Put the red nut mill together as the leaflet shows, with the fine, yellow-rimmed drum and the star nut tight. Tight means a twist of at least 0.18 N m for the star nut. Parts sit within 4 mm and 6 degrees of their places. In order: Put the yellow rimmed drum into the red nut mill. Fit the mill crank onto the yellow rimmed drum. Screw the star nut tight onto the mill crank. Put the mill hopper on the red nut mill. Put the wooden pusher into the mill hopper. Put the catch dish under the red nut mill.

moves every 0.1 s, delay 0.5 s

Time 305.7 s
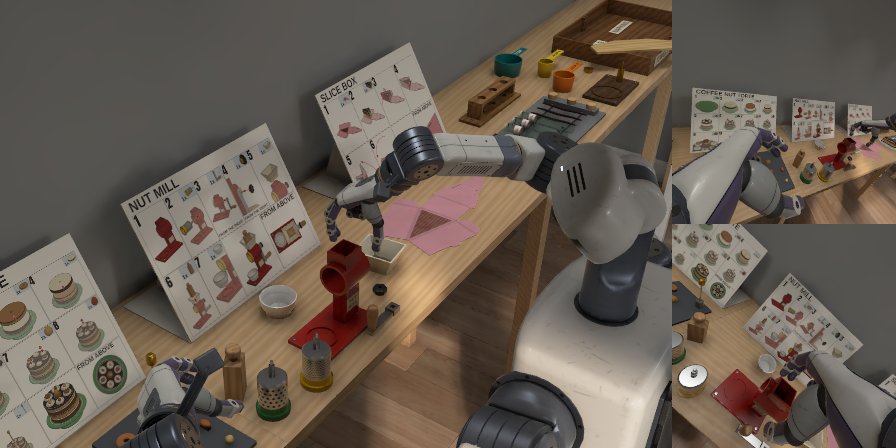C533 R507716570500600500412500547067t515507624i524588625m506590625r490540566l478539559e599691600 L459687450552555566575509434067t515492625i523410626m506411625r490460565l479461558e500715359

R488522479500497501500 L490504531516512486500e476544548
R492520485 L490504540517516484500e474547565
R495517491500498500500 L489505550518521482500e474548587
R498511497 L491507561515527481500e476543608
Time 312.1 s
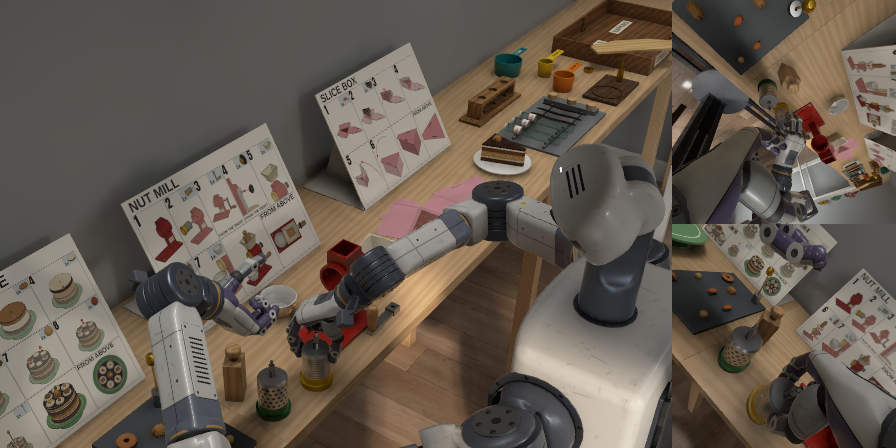C533 R491755543500600500407500537045t515516624i523576625m506575625r490540562l479539556e576710590 L470707528559500580486401510078t515500624i523407625m506406625r490460566l479461559e466712420

R506464521473523491500t501510499i500494499r500501499l500501499
R507468522472523491500t501513498i500493499m500494498
R507471522472523490500t501517498i499492499m500493498r499501499l500501499
R507474522473524490500t501518497i499491499m500492498r499501499
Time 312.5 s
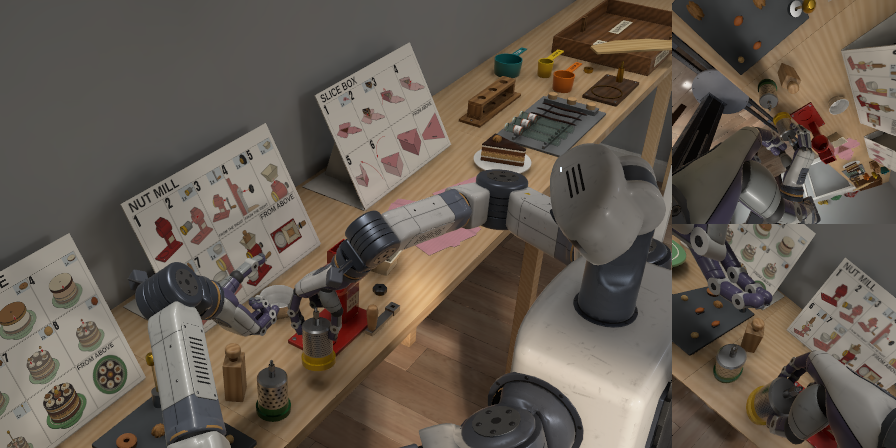C533 R492741545504598482414513550046t515515624i524577626m506576625r490540559l479540553e577704591 L470707528559500580486401510078t515500624i523407625m506406625r490460566l479461559e466712420

R507476520473524490500t501520497i499490499r500501499
R508479519473524491500i499490498r500502499
R507481518473523491500t502518497
R507484517472523491500
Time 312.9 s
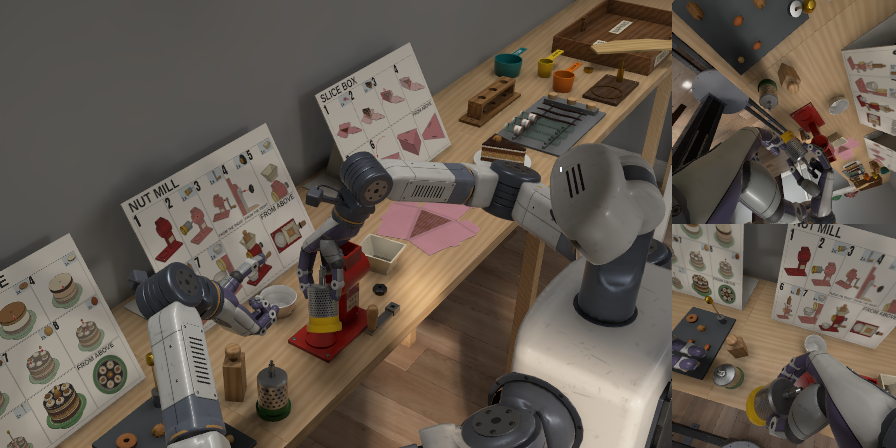C533 R494726552503583444437545563046t515514624i524576626m506575625r490541557l478541551e582701594 L470707528559500580486401510078t515500624i523407625m506406625r490460566l479461559e466712420

R505488514472523491500t502517497i499491498
R504492510473523491500
R502495506473523491500e519512503 L501500501
R499500500476520492500t501519497i499490499m500491498e518512502 L507502510
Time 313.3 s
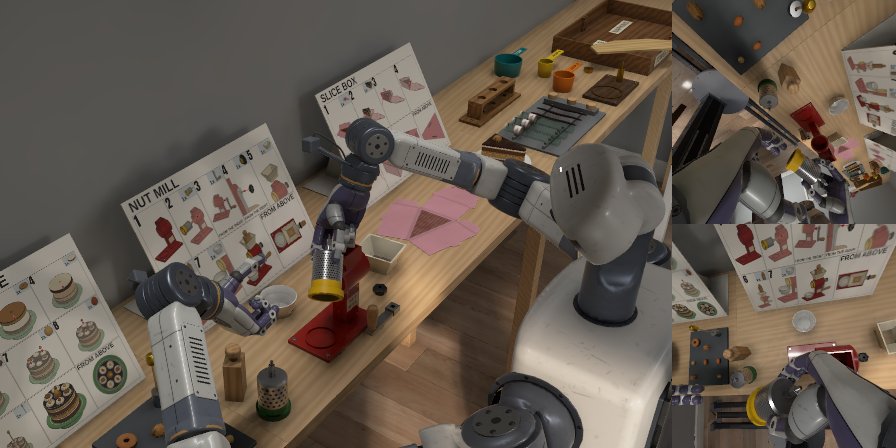C533 R497715559488556418466575556045t514515624i524576626m506576625r490542556l478542551e587702596 L470707528559500580486401510078t515500624i523407625m506406625r490460566l479461559e466712420

R496505495479518493500t501520497i499489499 L514504520
R495507493485513495500 L518506525
R495507493490508497500 L517506524
R496504494t502518497i499490498 L511504515
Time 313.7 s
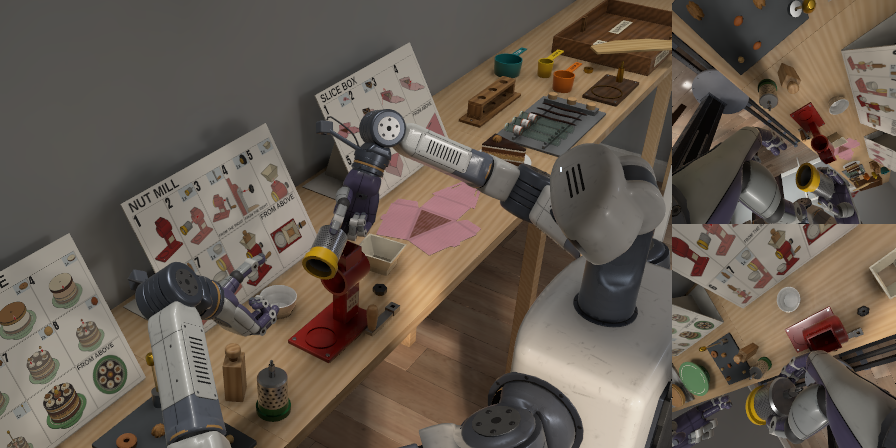C533 R498708565463524410491595529046t515515624i524576625m506576625r490543556l478542551e594706597 L470707528559500580486401510078t515500624i523407625m506406625r490460566l479461559e466712420

R498501496498501500500t502516497m500492498 L505502506
Rt501515498i499491499
Rm500493498 L500500500
Rt501516498m500492498
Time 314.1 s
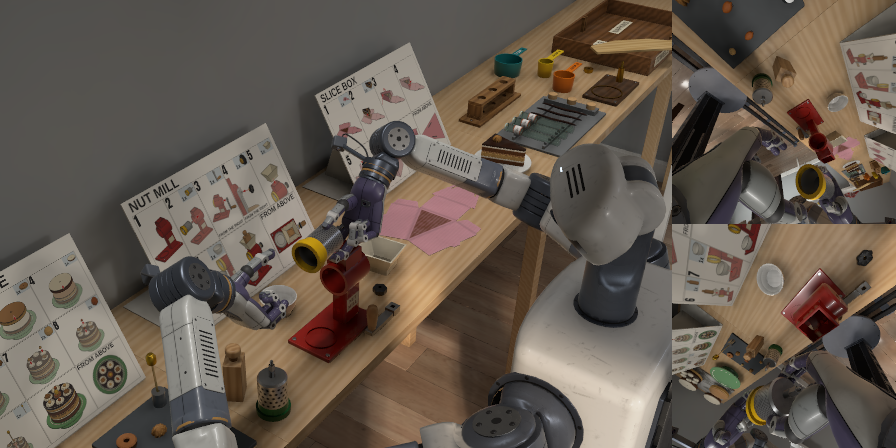C533 R496708564443503418504600501045t515516624i524577626m506576626r490543556l478542551e600711598 L475708534559500580486401510078t515500624i523407625m506406625r490460566l479461559e466713425

hold
hold
R500500500
L501500500
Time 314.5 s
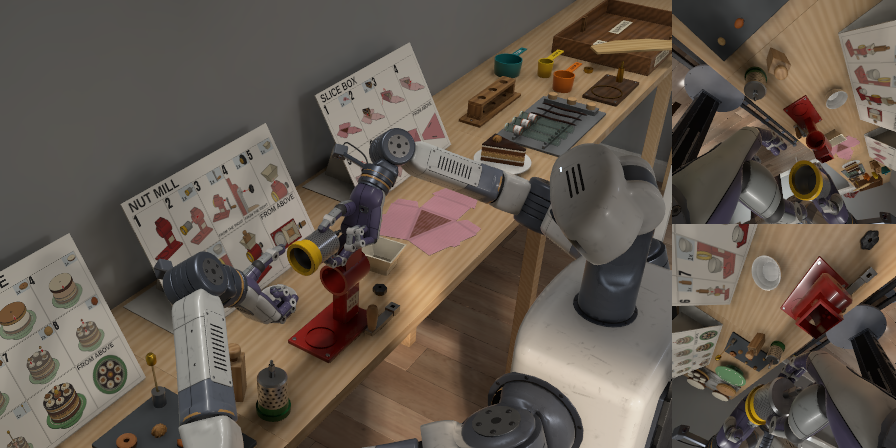C533 R495709562440500420505600496046t515515624i524576625m507576625r490543556l478542551e601713597 L478709538559500580486401510078t515500624i523407625m506406625r490460566l479461559e466714428

L503499504
Rt501515498m499493498 L506499509
L510498516
L512499520
L512499519501500501500
